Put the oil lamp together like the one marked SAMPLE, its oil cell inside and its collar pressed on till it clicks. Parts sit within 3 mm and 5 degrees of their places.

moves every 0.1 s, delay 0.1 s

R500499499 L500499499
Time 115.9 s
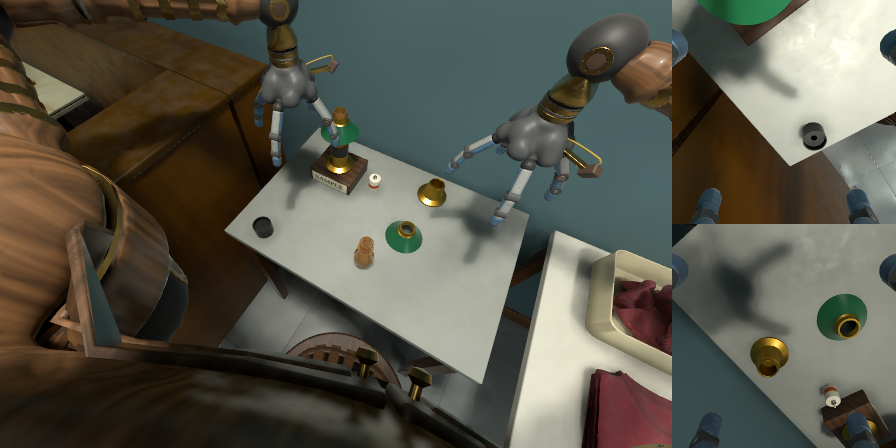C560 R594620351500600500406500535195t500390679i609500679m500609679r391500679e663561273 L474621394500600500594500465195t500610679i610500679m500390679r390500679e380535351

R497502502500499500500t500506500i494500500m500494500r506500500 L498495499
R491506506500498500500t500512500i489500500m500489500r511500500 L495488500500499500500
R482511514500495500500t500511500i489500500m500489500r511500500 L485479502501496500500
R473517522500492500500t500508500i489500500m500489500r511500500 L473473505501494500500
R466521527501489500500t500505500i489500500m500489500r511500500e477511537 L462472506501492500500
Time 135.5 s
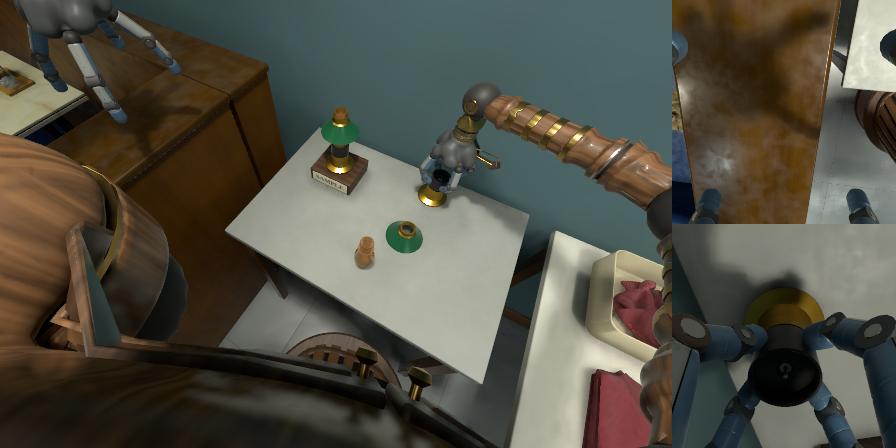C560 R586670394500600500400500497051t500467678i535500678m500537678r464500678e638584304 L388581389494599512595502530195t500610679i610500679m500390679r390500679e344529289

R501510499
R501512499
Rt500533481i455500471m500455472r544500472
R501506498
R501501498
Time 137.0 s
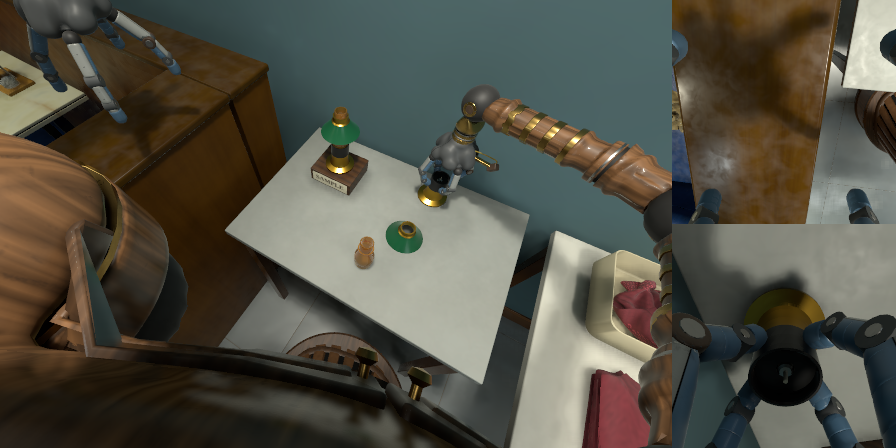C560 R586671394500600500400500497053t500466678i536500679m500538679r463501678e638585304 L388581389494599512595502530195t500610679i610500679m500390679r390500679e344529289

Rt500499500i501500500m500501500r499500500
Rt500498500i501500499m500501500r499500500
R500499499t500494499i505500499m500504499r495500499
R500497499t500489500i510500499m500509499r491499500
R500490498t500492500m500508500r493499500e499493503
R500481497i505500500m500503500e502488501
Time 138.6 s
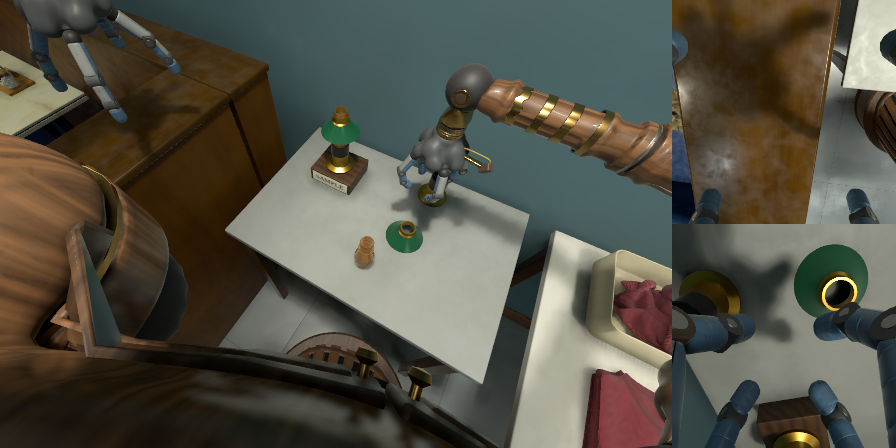C560 R561646370500600501400500497074t500454679i547500678m500547678r453500679e642574302 L388581389494599512595502530195t500610679i610500679m500390679r390500679e344529289

R461493461e490501510
R461494461e486501513
R461497461
R462500462
R462504462
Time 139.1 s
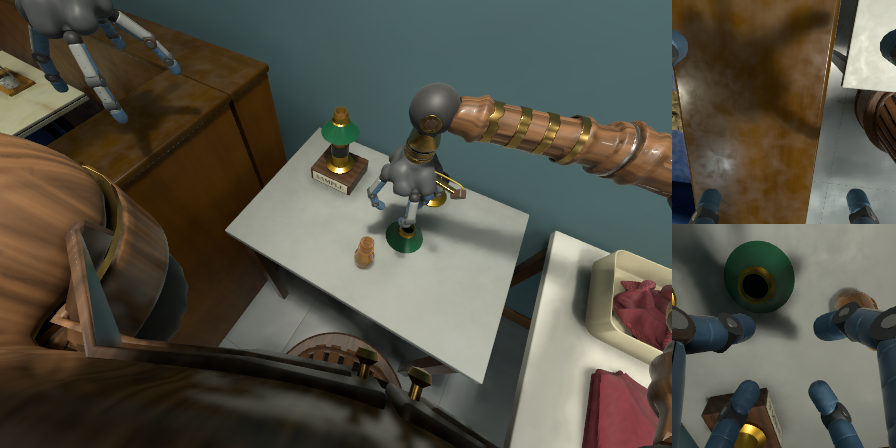C560 R540643349500600501400500497074t500454679i547500678m500547678r453500679e636574308 L388581389494599512595502530195t500610679i610500679m500390679r390500679e344529289

R464509464e476509517
R471514471e479510514
R479517479e482512510
R488516486
R495512493
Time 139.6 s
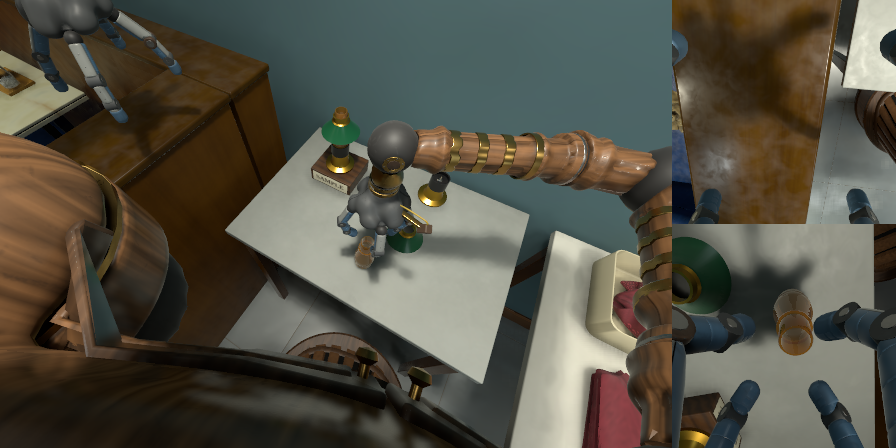C560 R522650332500600500400500497074t500454679i547500678m500547678r453500679e625580316 L388581389494599512595502530195t500610679i610500679m500390679r390500679e344529289

R500507497
hold
hold
R500499499
hold
hold
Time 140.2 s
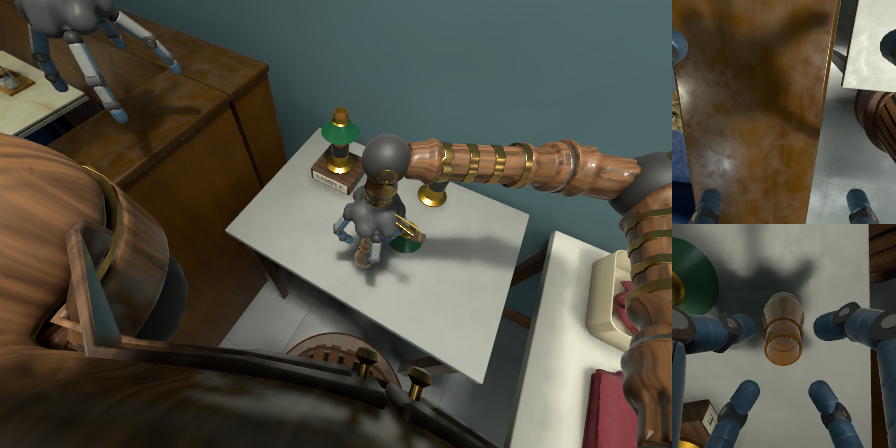C560 R522652332500600500400500497074t500454679i547500678m500547678r453500679e625581315 L388581389494599512595502530195t500610679i610500679m500390679r390500679e344529289

hold
R501500499
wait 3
R501513499t500505500i495500500m500495500r505500500
R501525499t500511500i490500500m500490500r510500500
R501524498t500511500i489500500m500489500r511500500
R501515498t500512500i489500500m500489500r512500500
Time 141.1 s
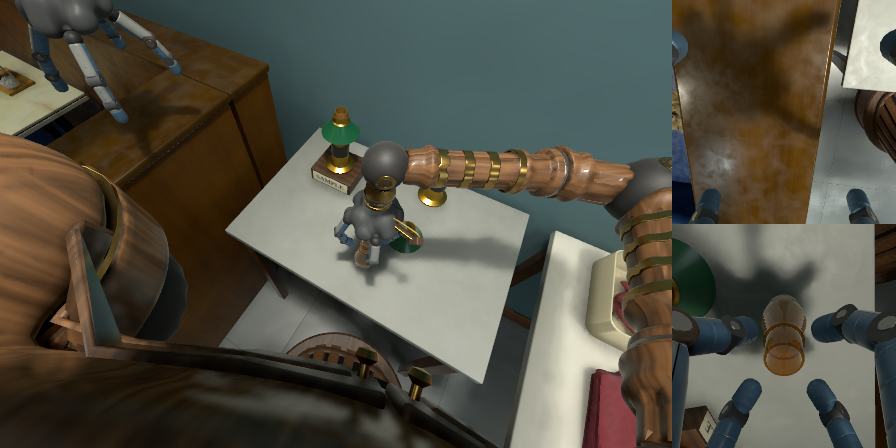C560 R522658332500600500400500497064t500459679i543500679m500543679r458500679e625585315 L388581389494599512595502530195t500610679i610500679m500390679r390500679e344529289

R501507499t500512500i489500500m500489500r512500500
Rt500511500i488500500m500488500r512500500
Rt500505500i490500500m500489500r505500500
Rt500499500i495500500m500498500r506500500
Rt500504498i496500498m500495497r506500497
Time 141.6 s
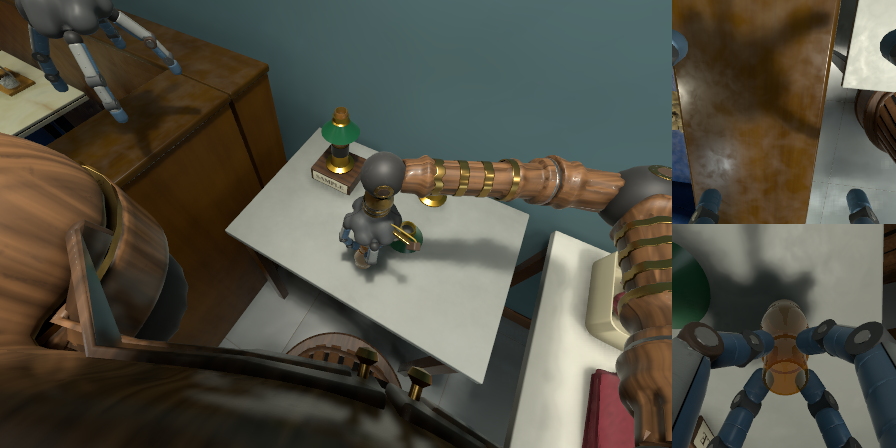C560 R522662332500600500400500497034t500474680i527500680m500528680r473500680e625587314 L388581389494599512595502530195t500610679i610500679m500390679r390500679e344529289

Rt500511495i488500493m500487493r514501493
R500498499t500517492i480500488m500479489r521501488
R501491499t500516492i478500488m500478488r522500488
R503483501i479500489
R511474509m499478488e506481500
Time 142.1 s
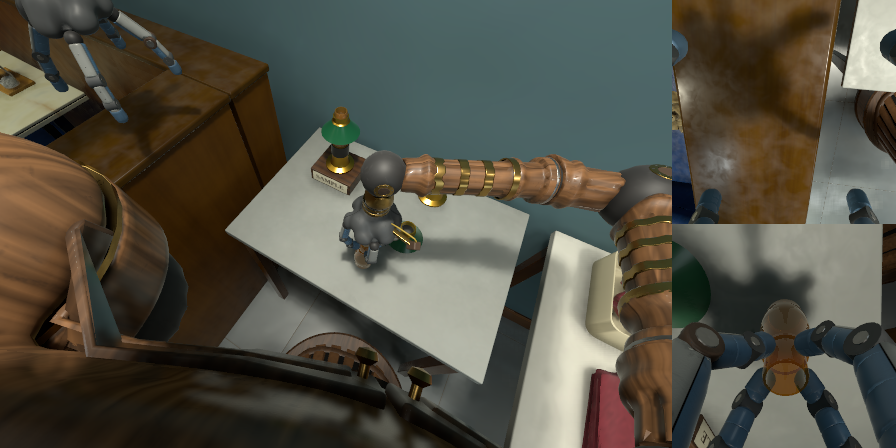C560 R522661332500600500400500497031t500476679i526500678m500527679r475500679e625587314 L388581389494599512595502530195t500610679i610500679m500390679r390500679e344529289

R520468518
R528469527
R533472532
R536475534e517482489
R537477535e513482491
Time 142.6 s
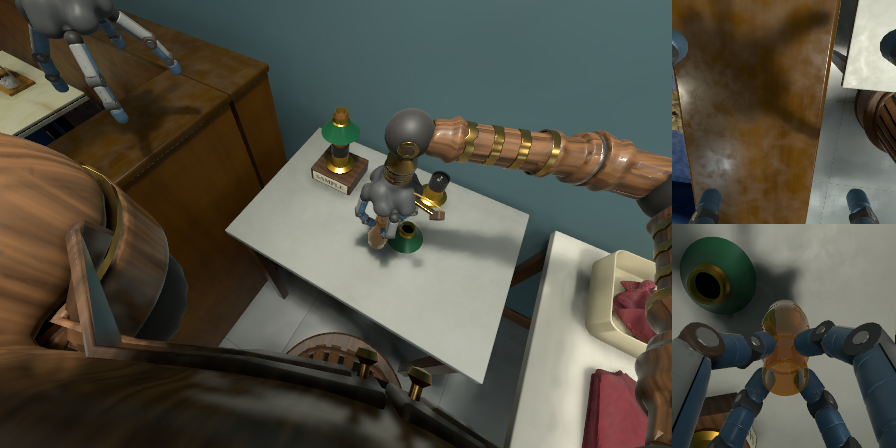C560 R533646343499600500400499497031t500476679i526500678m500527679r475500679e633577310 L388581389494599512595502530195t500610679i610500679m500390679r390500679e344529289

R537479535e511483492
R537479535
R537479534
R538479534
R539481534e505487496
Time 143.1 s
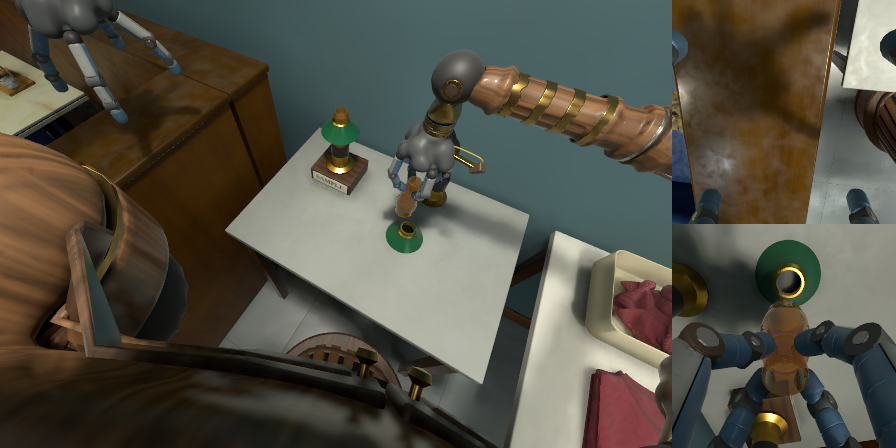C560 R553635363499600500400499497031t500476679i526500678m500527679r475500679e640569305 L388581389494599512595502530195t500610679i610500679m500390679r390500679e344529289

R539483535e502485499
R539485535
R539489535
R537498533
R533507529e495500505
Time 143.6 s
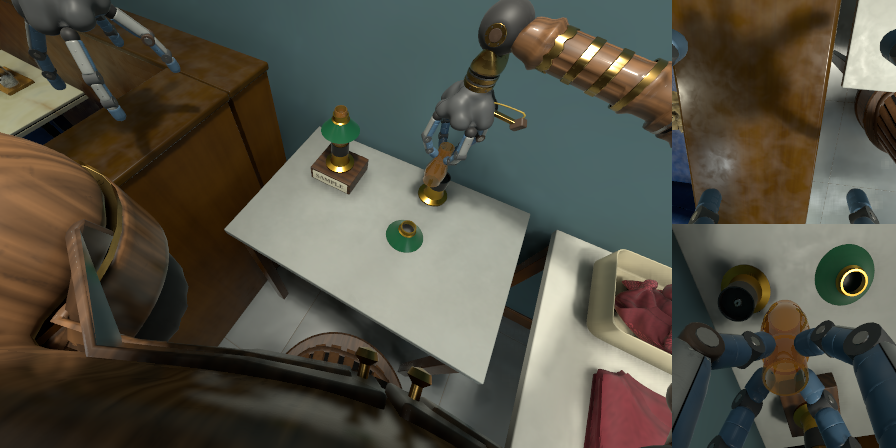C560 R574625383499600499400499497031t500476679i526500678m500527679r475500679e642562303 L388580389494599512595502530195t500610679i610500679m500390679r390500679e344529289

R524515521
R515518514
R507518505
R502512500
R500506498r521498488
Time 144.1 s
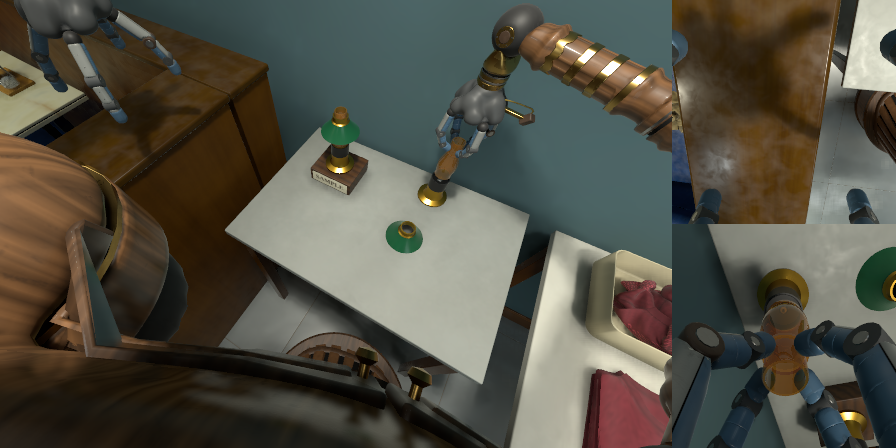C560 R586634394499600499400499497031t500476679i526500678m500527679r475500679e640566304 L388581389494599512595502530195t500610679i610500679m500390679r390500679e344529289

hold
hold
hold
R500500499
R501502499
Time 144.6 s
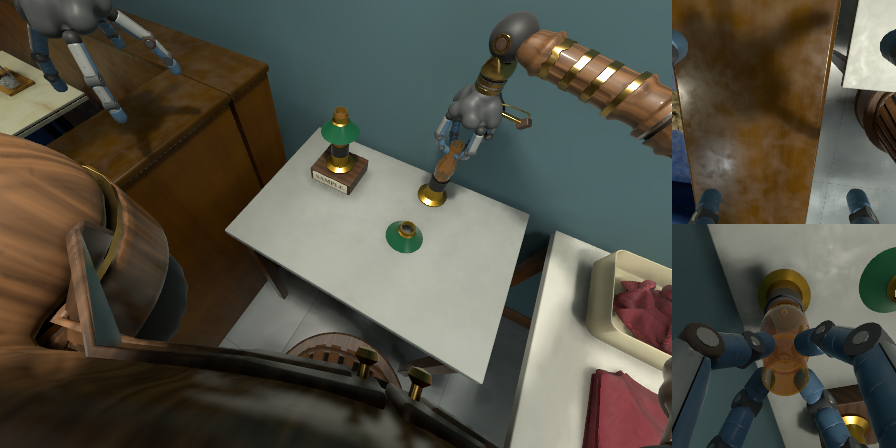C560 R585636394500600500400500497031t500476679i526500678m500527678r475500678e640567304 L388581389494599512595502530195t500610679i610500679m500390679r390500679e344529289

R502504499
R502505498
R501505498
R500504498
R500504498
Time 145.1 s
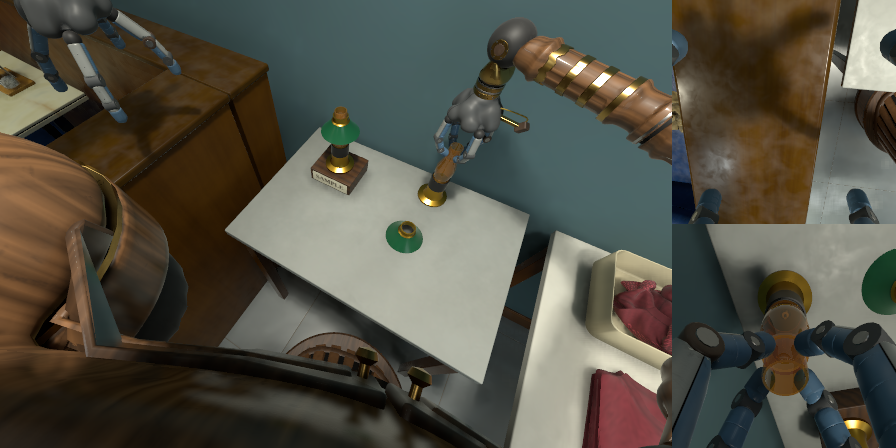C560 R586639394500600500400500497031t500476679i526500678m500527678r475500678e640569304 L388581389494599512595502530195t500610679i610500679m500390679r390500679e344529289

R500504498
R501505499
R501504499
hold
hold
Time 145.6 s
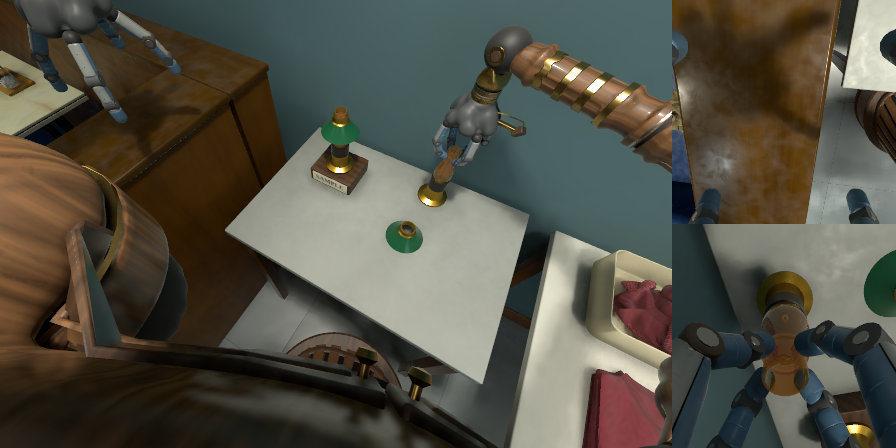C560 R586641394500600500400500497031t500476679i526500678m500527678r475500678e640571304 L388581389494599512595502530195t500610679i610500679m500390679r390500679e344529289

R501501499t500511495i485500493m500485493r515499493
Rt500503498i496500498m500495498r505500498
Rt500499500i501500500m500501500r499500500
Rt500499500i501500500m500501500r499500500
Rt500498500i501500500m500501500r498500500
Rt500498500i502500500m500502500r498500500
R500499498t500493500i506500500m500506500r494500500
R500495498t500488500i512500500m500512500r489500500
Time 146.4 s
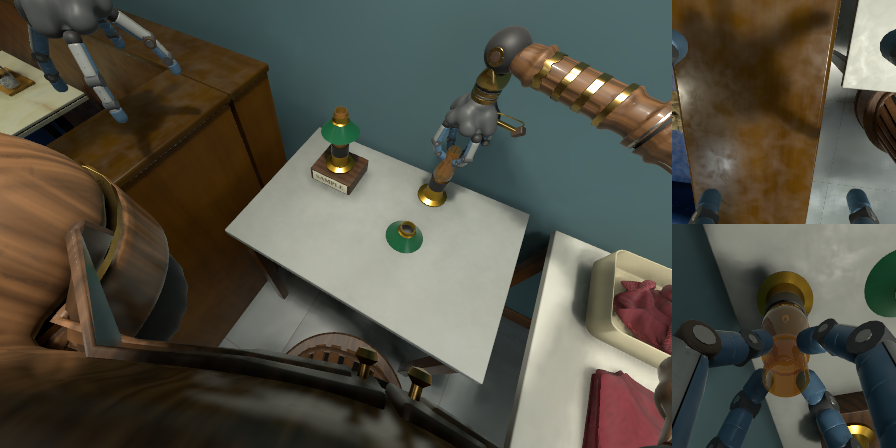C560 R586642394500600500400500497037t500473679i529500679m500530679r472500679e640571304 L388581389494599512595502530195t500610679i610500679m500390679r390500679e344529289

R500488498t500484500i516500500m500515500r485500500e498491503
R500480498t500483500i517500500m500517500r482500500
R496470494t500487500i513500500r486500500
R489465486
R479474475e502486499
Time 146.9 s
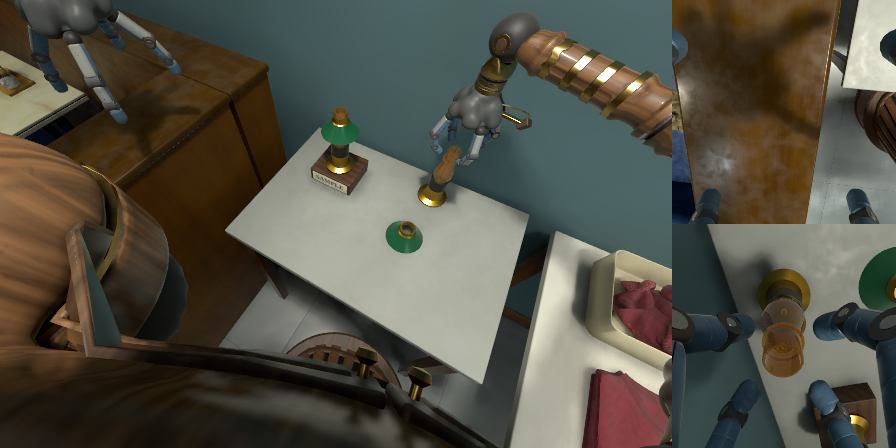C560 R585634393500600500400500497078t500451679i549500679m500549679r452500679e641566304 L388581389494599512595502530195t500610679i610500679m500390679r390500679e344529289

R471492464
R470512461
R472525462
R476534465e501521497
R479538467499500500500e501519497
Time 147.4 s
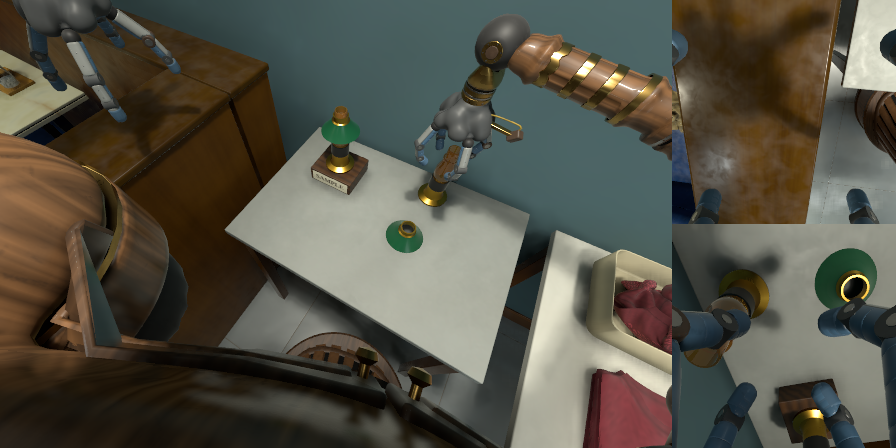C560 R571632376500600501400500497084t500448679i552500679m500552679r449500679e644566301 L388580389494599512595502530195t500610679i610500679m500390679r390500679e344529289

R480541468
R482542469
R484541472
R486541474e497524497
R489537479
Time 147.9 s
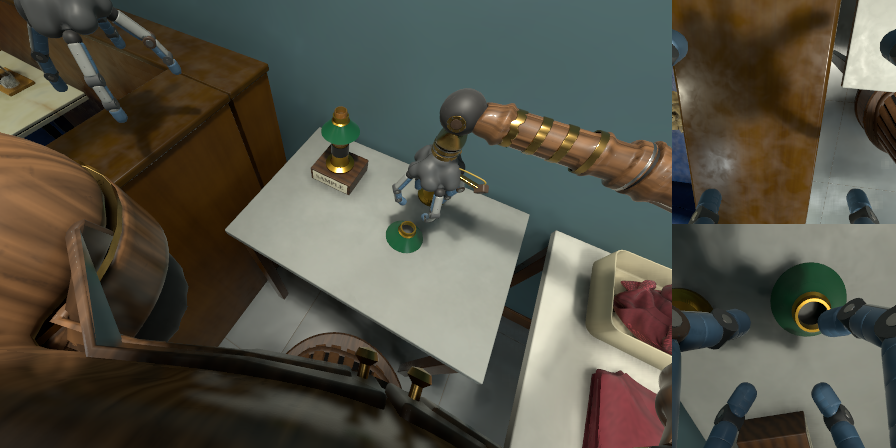C560 R560655360501600500400501497084t500448679i552500679m500552679r449500679e644580299 L388581389494599512595502530195t500610679i610500679m500390679r390500679e344529289

R492531485
R496523491
R498514495
R500506498
hold
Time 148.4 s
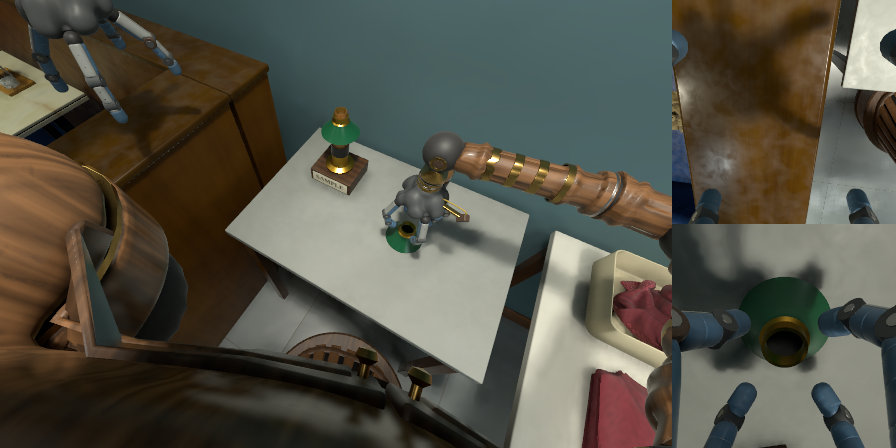C560 R556670353500600500400500497084t500448679i552500679m500552679r449500679e643589297 L388581389494599512595502530195t500610679i610500679m500390679r390500679e344529289

hold
hold
R501509498t500506500i494500500m500494500r506500500
R501518499t500511500i489500500m500488500r511500500
R500517499t500512500i488500500m500488500r512500500
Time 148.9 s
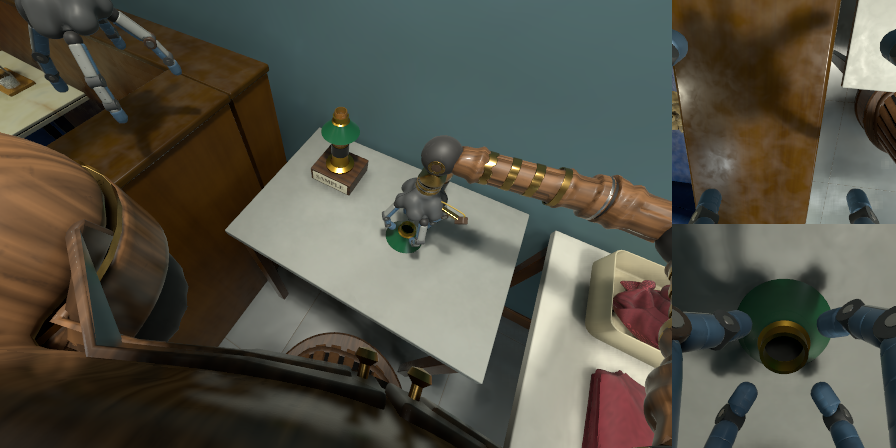C560 R556674353500600500400500497077t500452679i549500679m500549679r452500679e643590297 L388581389494599512595502530195t500610679i610500679m500390679r390500679e344529289

R500510499t500512500i488500500m500487500r512500500
R500505498t500512500i488500500m500487500r512500500e499500501
Rt500511500i488500500m500488500r512500500
Rt500504498i493500497m500493497r507500497
R501499499t500509495i487500494m500487493r513500493
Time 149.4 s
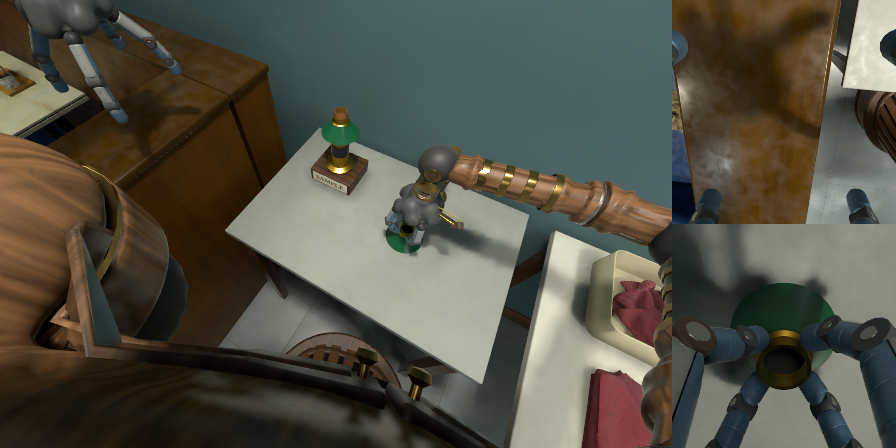C560 R556678353500600500400500497043t500469680i531500679m500531680r468500680e642592297 L388581389494599512595502530195t500610679i610500679m500390679r390500679e344529289

Rt500514492i481500490m500479489r520500489
Rt500515493i481500491m499479490r520500490
R500497499
R500491499
R501482500t500513494
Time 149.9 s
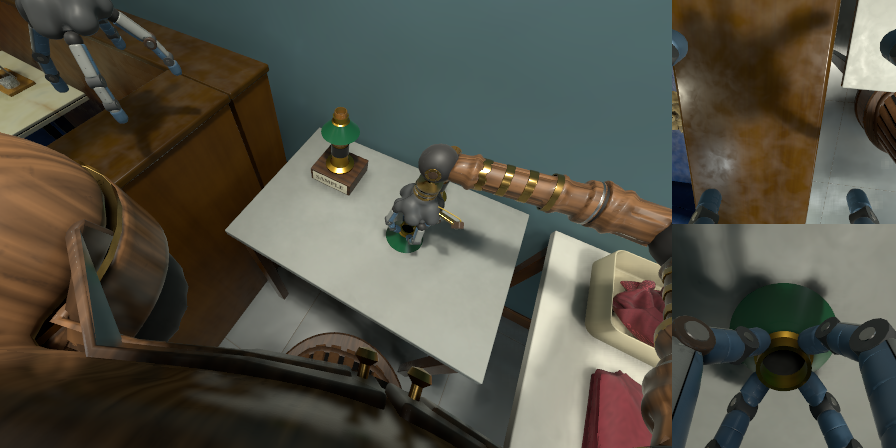C560 R556677353500600500400500497040t500470678i530500678m500530678r469500678e642592297 L388581389494599512595502530195t500610679i610500679m500390679r390500679e344529289

R504469503
R507457507
R510449510e504471505
R511448512e504468505
R512448514e503470504
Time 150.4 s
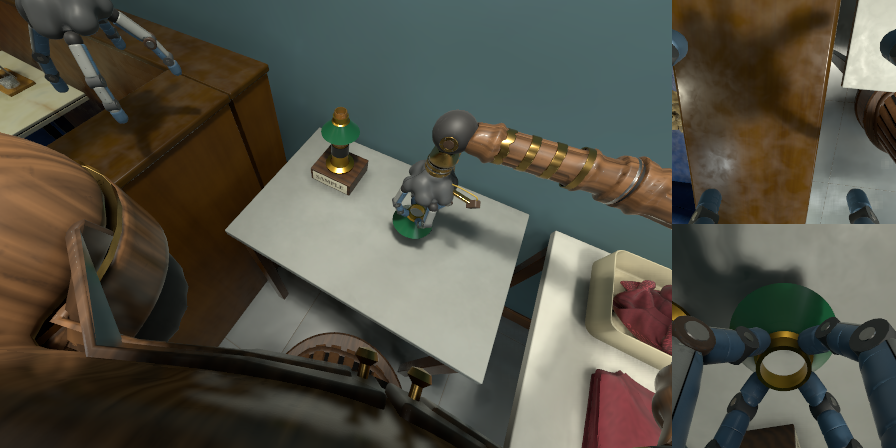C560 R559657357500600500400500497040t500470678i530500678m500530678r469500678e645583298 L388581389494599512595502530195t500610679i610500679m500390679r390500679e344529289

R513448515e500471505
R515448516e500471504
R516450517e499472504
R518452520e498474504 Le501500503
R520455524e496476505 Le501500503
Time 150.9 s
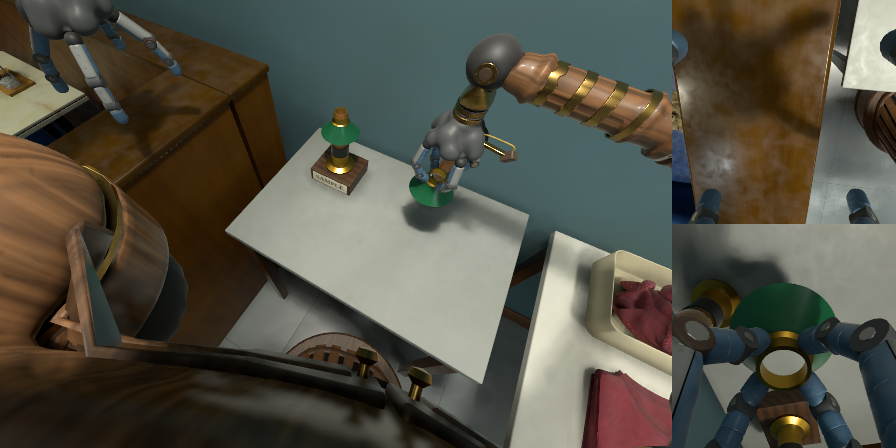C560 R567629367500600500400500497040t500470678i530500678m500530678r469500678e646566299 L388581389494599512595502530195t500610679i610500679m500390679r390500679e344529289

R524461529e494478506
R527470534e493483507
R528484540e490492510
R528500541e486499515
R522520532e488511513
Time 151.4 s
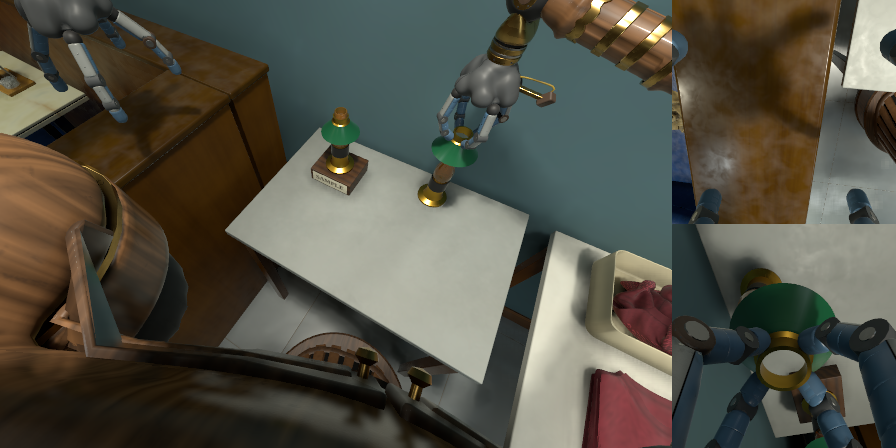C560 R580614386500600499400500497040t500470678i529500678m500530678r469500678e643556302 L388581389494599512595502530195t500610679i610500679m500390679r390500679e344529289

R514532521e493517508
R507535509e496520504
R502529501e498516502
R500522497i483498492m500479490r520501491e499511501
R500513498
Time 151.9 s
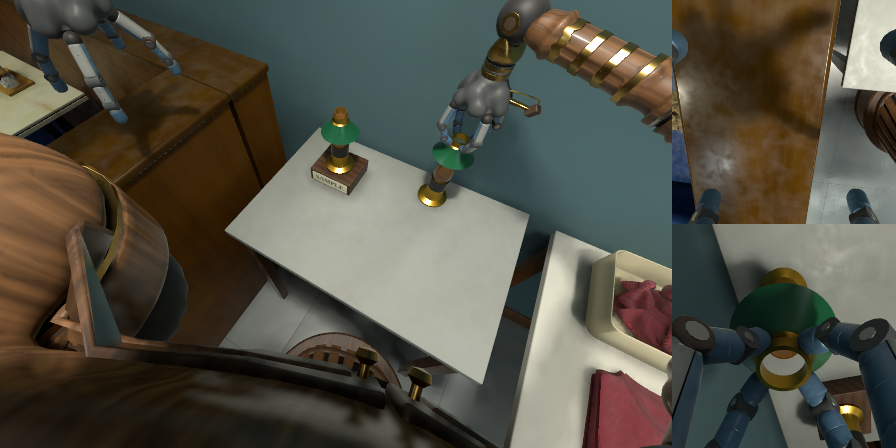C560 R585629394500600499400500497040t500470678i529500678m500530678r469500678e640563305 L388580389494599512595502530195t500610679i610500679m500390679r390500679e344529289

R500506498
R500502498
hold
hold
hold
R501502499
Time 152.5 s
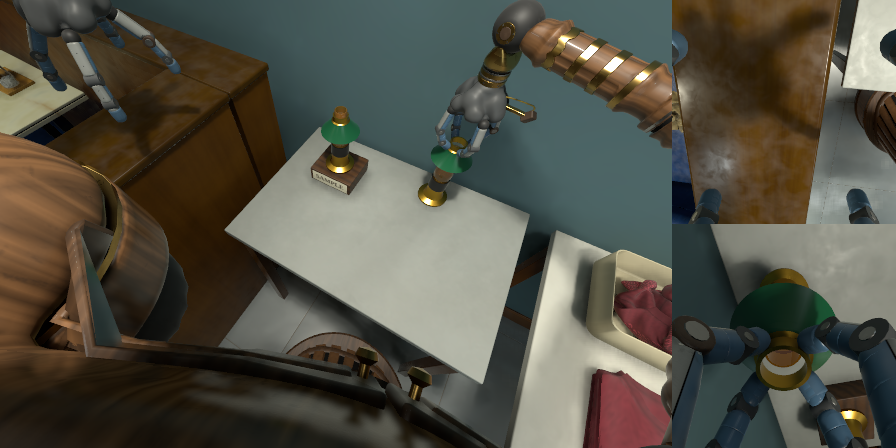C560 R585631394500600500400500497040t500470678i530500678m500530678r470500678e640564305 L388580389494599512595502530195t500610679i610500679m500390679r390500679e344529289

R501504499
R500505499
R500504498
R500504498
R501504499
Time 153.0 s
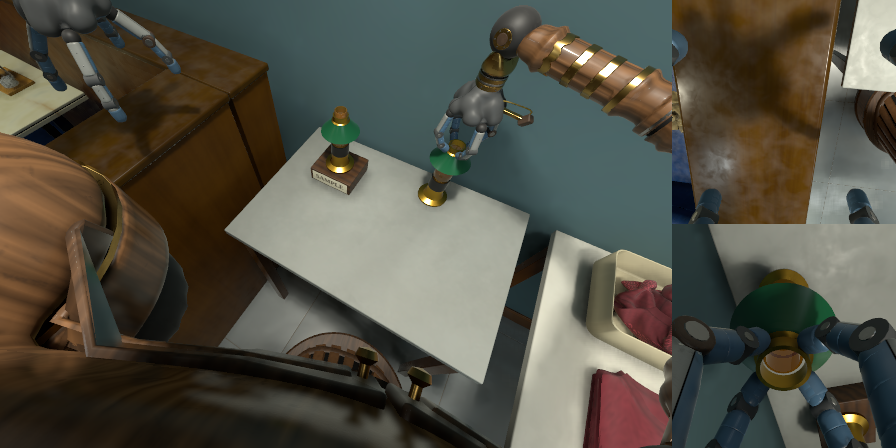C560 R585634394500600500400500497040t500470678i530500678m501530678r470500678e640566305 L388580389494599512595502530195t500610679i610500679m500390679r390500679e344529289

R501505499
R500505498
R500504498
R501504498
R501505499
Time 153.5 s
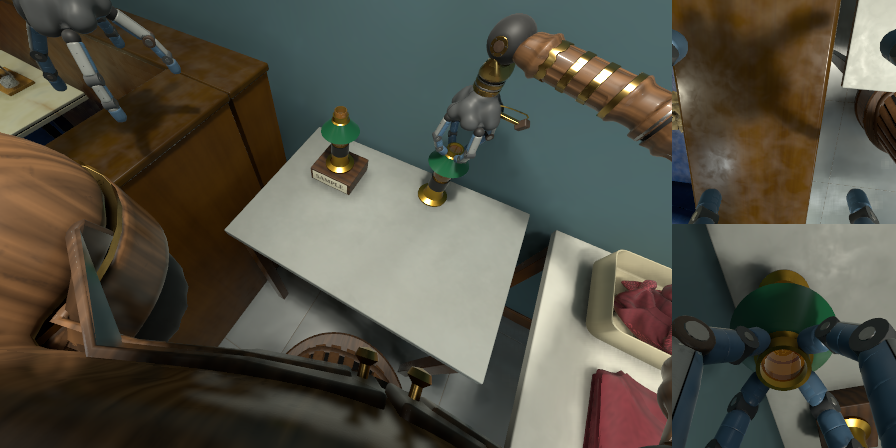C560 R585637394500600500400500497040t500470678i530500678m501530678r470500678e640568305 L388580389494599512595502530195t500610679i610500679m500390679r390500679e344529289

R501505499
R500505498
R500504498
R501504498
R501504499
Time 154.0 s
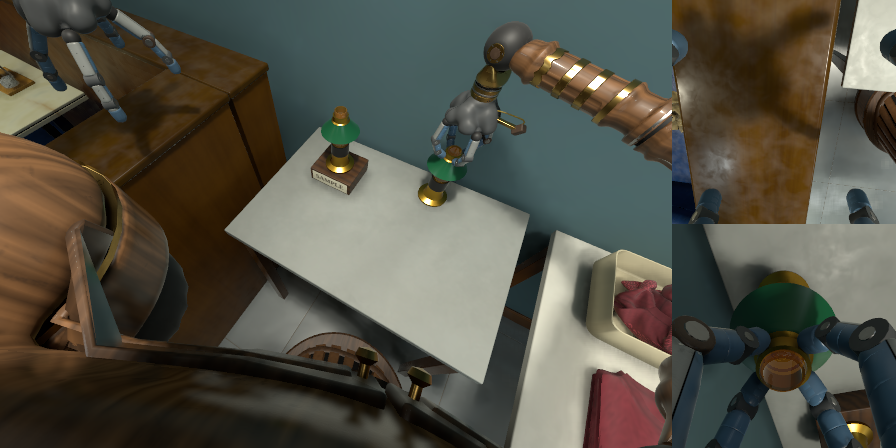C560 R585640394500600500400500497040t500470678i530500678m501530678r470500678e640570305 L388580389494599512595502530195t500610679i610500679m500390679r390500679e344529289

R501505499t500514493i483500491m498480489
R500503498
R500501498
hold
hold
R501500499t500510496i488499495m499485494r514501494
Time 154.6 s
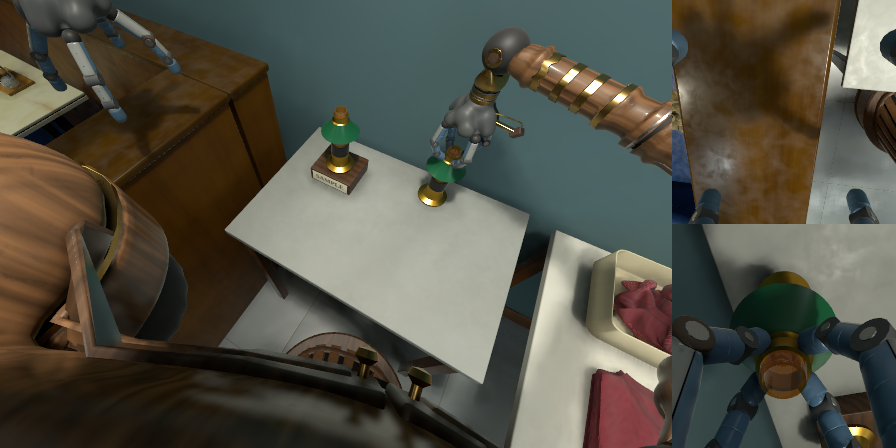C560 R585642394500600500400500497040t500470678i530500677m500530678r469500678e640571305 L388580389494599512595502530195t500610679i610500679m500390679r390500679e344529289

Rt500503499i496500499m500496499r504500499
Rt500499500i501500500m500501500r499500500
R500500498t500499500i501500500m500501500r499500500
Rt500498499i502500499m500502499r498500499
Rt500498500i502500500m500502500r498500500
R501499499t500493500i507500500m500507500r493500500
